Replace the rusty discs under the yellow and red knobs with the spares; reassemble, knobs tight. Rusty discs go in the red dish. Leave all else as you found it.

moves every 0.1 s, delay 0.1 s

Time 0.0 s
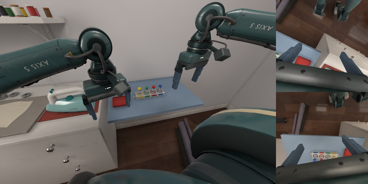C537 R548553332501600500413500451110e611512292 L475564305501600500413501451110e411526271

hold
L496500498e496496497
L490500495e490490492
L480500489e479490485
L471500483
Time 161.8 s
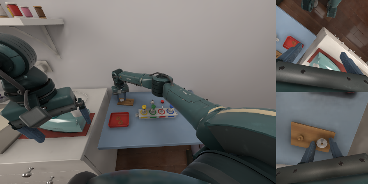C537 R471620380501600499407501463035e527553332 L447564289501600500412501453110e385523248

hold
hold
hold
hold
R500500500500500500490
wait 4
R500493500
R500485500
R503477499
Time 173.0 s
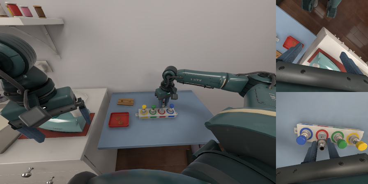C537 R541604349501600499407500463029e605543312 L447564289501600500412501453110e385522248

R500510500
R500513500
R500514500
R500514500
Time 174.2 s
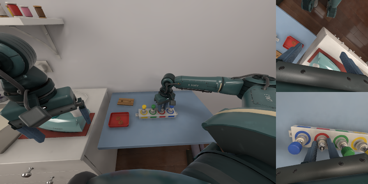C537 R541613349501600499407500463030e604545313 L447564289501600500412501453110e385522248

hold
hold
R500496500
R500488500
R500477500
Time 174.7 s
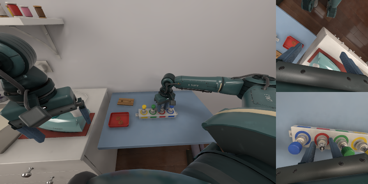C537 R541612349501600499407500463039e604545313 L447564289501600500412501453110e385522248

R500467500
R501467503
R503476510
R506490521
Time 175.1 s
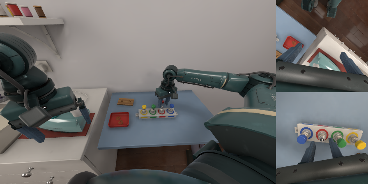C537 R541601350501600500407500463039e605543312 L447564289501600500412501453110e385522248

R509503533e492497509
R512513542
R514519546
R513526542
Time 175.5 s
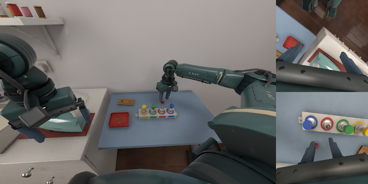C537 R544600362500600499407500463039e602542315 L447564289501600500412501453110e385522248

R510531535
R507531524
R504526512
R502518504
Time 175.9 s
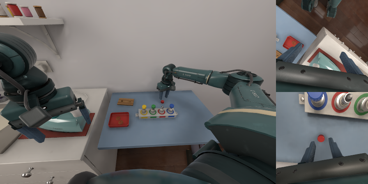C537 R549612377500600499407500463039e596545320 L447564289501600500412501453110e385523248

R500509500
hold
hold
hold
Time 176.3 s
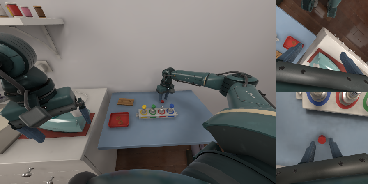C537 R549617378501600499407500463039e595547321 L447564289501600500412501453110e385523248

R500505500
R500510500
R500513500
R500512500
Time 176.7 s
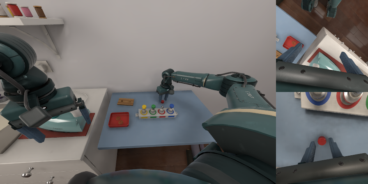C537 R549619378501600499407500463039e595547321 L447564289501600500412501453110e385523248

R500509500
R500507500
hold
hold
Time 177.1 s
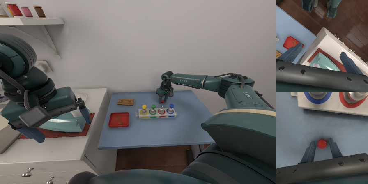C537 R549623378501600499407500463039e594549321 L447564289501600500412501453110e385523248

hold
R500500500500500500478
hold
hold
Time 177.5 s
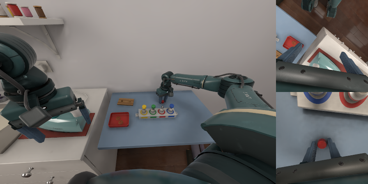C537 R549623378501600499407500463028e594549321 L447564289501600500412501453110e385523248

hold
hold
hold
R500500500500500500490
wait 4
R500493500
R500485500
R500475500
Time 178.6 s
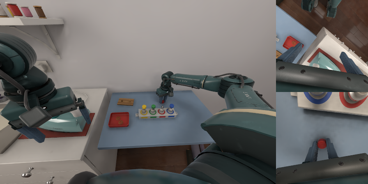C537 R549622378501600499407500463025e594549321 L447564289501600500412501453110e385523248

R499469497
R497467488
R493468478
R491472467
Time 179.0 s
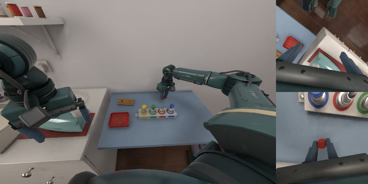C537 R549610376501600500407500463025e597545320 L447564289501600500412501453110e385523248

R488476460
R487481457
R488486458
R490494466
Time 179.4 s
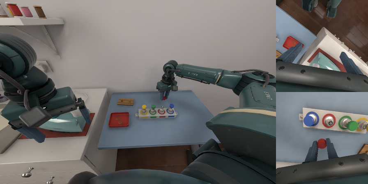C537 R544600360501600500407501463025e603542315 L447564289501600500412501453110e385523248

R493503475
R496510486
R498513495
hold
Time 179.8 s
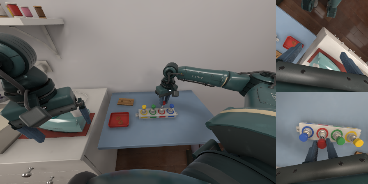C537 R541600349501600499407501463025e605542312 L447564289501600500412501453110e385523248

R500503500
R500500500
hold
R500501500
R500502500
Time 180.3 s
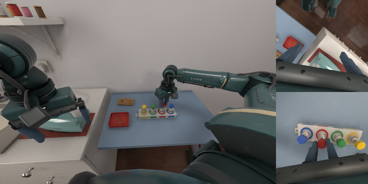C537 R541602349501600499407500463025e605543312 L447564289501600500412501453110e385523248

R500504500
R500505501
R500505500
R500504500
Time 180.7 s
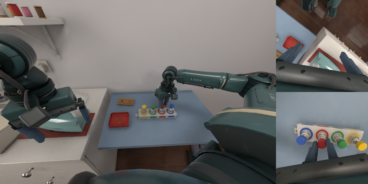C537 R541604349501600499407500463025e605543312 L447564289501600500412501453110e385523248

R500504500
R500503500
hold
hold
R500502500500522501500
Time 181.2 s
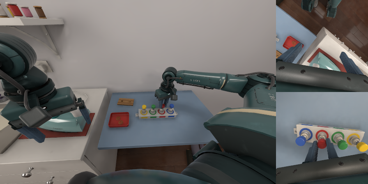C537 R541604349501600499407500463025e605543313 L447564289501600500412501453110e385523249

R500502500501545501500
R500502500501556500500e501497500
R500502500500557500500
R500502500500557500500
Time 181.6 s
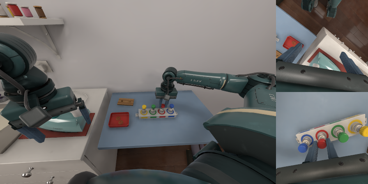C537 R541604349501600500401501512025e605543312 L447564289501600500412501453110e385522248

R500502500500557500500
R500502500501558500500
R500502500501558500500
R500502500500557500500
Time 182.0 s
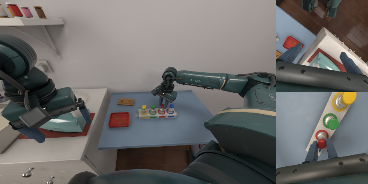C537 R541605349501600499441501581025e605543312 L447564289501600500412501453110e385523248

R500502500500557500500
R500502500501557500500
R500502500501558500500e501498500
R500502500500558500500
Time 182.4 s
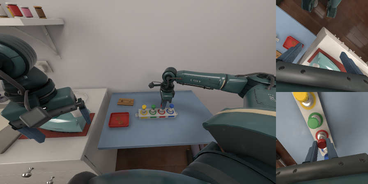C537 R541605349501600499518501598025e605544312 L447564289501600500412501453110e385523248

R500502500500557500500
R500502500501557500500
R500502500501558500500
R500502500500558500500
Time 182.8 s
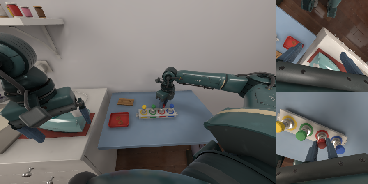C537 R541605349500600499584500554025e605543312 L447564289501600500412501453110e385523248

R500502500500557499500
R500502500500557499500
R500502500500557500500e501497500
R500502500500558500500
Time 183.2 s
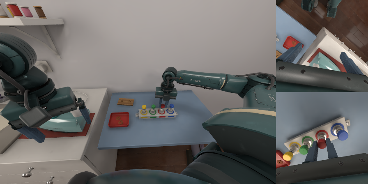C537 R541605349500600499597500476025e605544312 L447564289501600500412501453110e385523248

R500502500500557499500
R500502500500557499500
R500502500500557500500
R500502500500558500500
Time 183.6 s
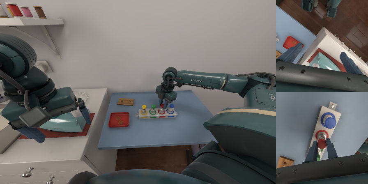C537 R541605349500600499549499413025e605543312 L447564289501600500412501453110e385523249

R500502500500554500500
R500502500500535500500
hold
hold
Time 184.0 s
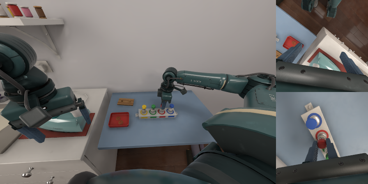C537 R541605349500600500481500402025e605544312 L447564289501600500412501453110e385523249

hold
R500501500500500500510
R500500500500497500508
R500500500500477500500
R500500500500456500500
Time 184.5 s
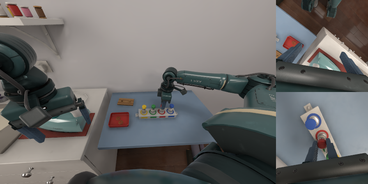C537 R541605349500600500484500401025e605544312 L447564289501600500412501453110e385523248

R500500500500445499500
R500500500500443499500e499497502
R500500500499443500500
R500500500499443500500
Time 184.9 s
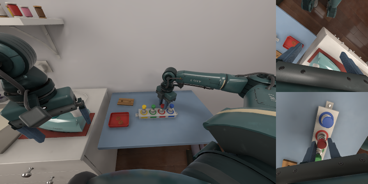C537 R541605349501600499558499419033e605544312 L447564289501600500412501453110e385523248

R500500500500443500500
R500500500500443500500
R500500500500443500500
R500500500500443500500
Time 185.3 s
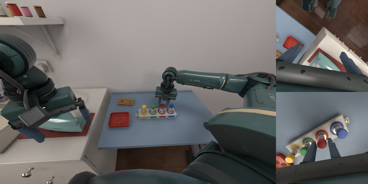C537 R541605349501600499599499487033e605543312 L447564289501600500412501453110e385522248

R500500500500443500500
R500500500500443500500e501496500
R500500500500443500500
R500500501500443500500
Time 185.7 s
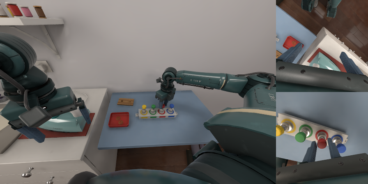C537 R541605349501600500577500564033e605543312 L447564289501600500412501453110e385522248

R500501500499443500500
R500500500499443500500
R500500500500442500500
R500500500500442500500
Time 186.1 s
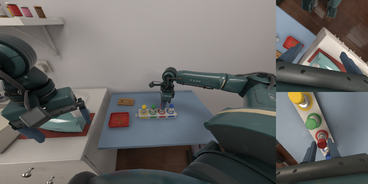C537 R541605349501600499506501600033e605543312 L447564289501600500412501453110e385523248

R500500500500443500500
R500500500500443500500
R500500500500443500500
R500500500500443500500e501497500
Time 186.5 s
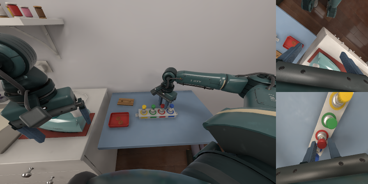C537 R541605349501600500431500572033e605544312 L447564289501600500412501453110e385523248

R500500500499443500500
R500500500500447500500
R500500500500465500500
hold
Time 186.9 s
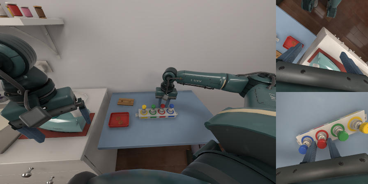C537 R541605349500600500400500503033e605543312 L447564289501600500412501453110e385523248

hold
R500500500500500500485
hold
hold
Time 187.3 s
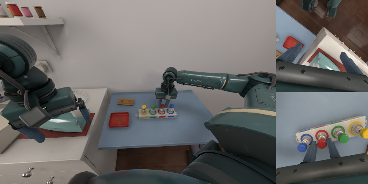C537 R541605349500600500400500498027e605543312 L447564289501600500412501453110e385523248

hold
R500500500500504500500
R500500500500523500491
R500500500500544500500
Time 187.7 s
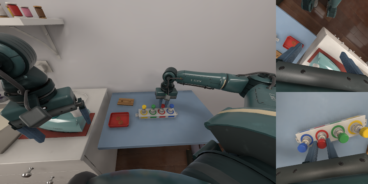C537 R541605349500600500400500503025e605543312 L447564289501600500412501453110e385523248

R500500500500555500500
R500500500500557500500
R500500500500557500500
R500500500500557500500e500497501
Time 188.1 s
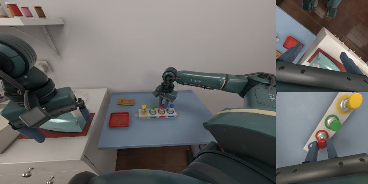C537 R541605349500600499431501572025e605543312 L447564289501600500412501453110e385523248

R500500500500557500500
R500500500500557500500
R500500500500558500500
R500500500501557500500
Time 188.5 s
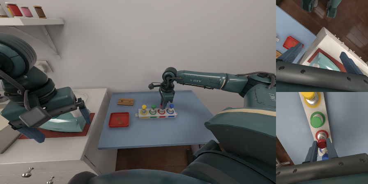C537 R541605349501600499506501600025e605543312 L447564289501600500412501453110e385523248

R500500500501557500500
R500500500500555500500
R500500500500542500500
R500500500501528500500
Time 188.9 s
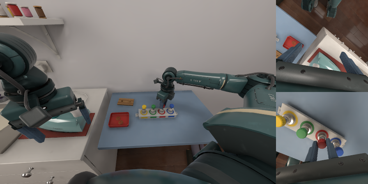C537 R541605349501600499575500566025e605544312 L447564289501600500412501453110e385523248

R500500500500521500500
R500500500500519500500
R500500500501519500500
R500500500500521500500
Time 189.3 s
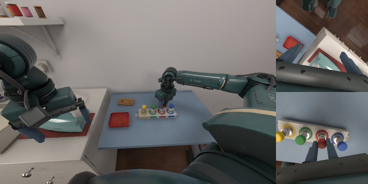C537 R541605349500600499592500540025e605544312 L447564289501600500412501453110e385523248

R500500500500534500500e500496501
R500500500500548499500
R500500500500555500500
R500500500500557500500
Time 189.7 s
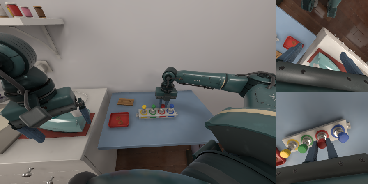C537 R541605349500600499599500486025e605543312 L447564289501600500412501453110e385523248

R500500500500557499500
R500500500500557500500
R500500500500557500500
R500500500500557499500
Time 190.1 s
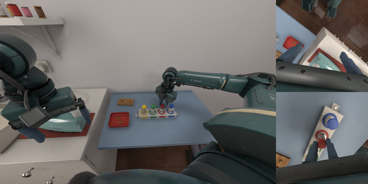C537 R540605349500600499558499418025e605543312 L447564289501600500412501453110e385523248

R500500500500558500500
R500500500500554500500
R500500500500534500500
R500500500500513500500
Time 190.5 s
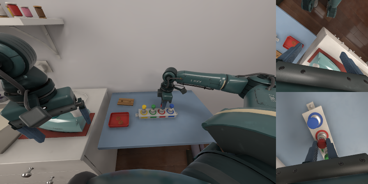C537 R541605349500600499484499401025e605544312 L447564289501600500412501453110e385523248

hold
hold
R500500500500500500510
R500500500500500500508
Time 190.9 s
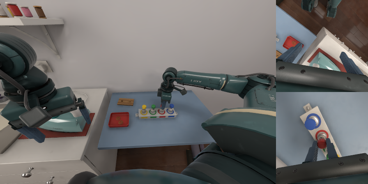C537 R541605349500600499479499402025e605544312 L447564289501600500412501453110e385523248

hold
hold
R500500500500496500500
R500500500500477500500e500496501
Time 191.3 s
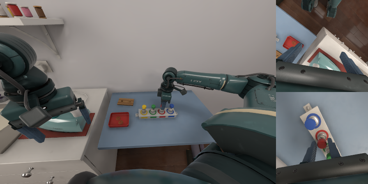C537 R541605349500600499480499402033e605544312 L447564289501600500412501453110e385523248

R500500500500457500500
R500500500500446500500
R500500500500443499500
R500500500500442500500
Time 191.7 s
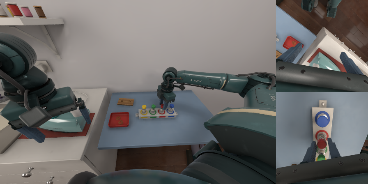C537 R541605349500600499540499408033e605543312 L447564289501600500412501453110e385523248

R500500500500443500500
R500500500500443500500
R500500500500443500500
R500500500500443500500
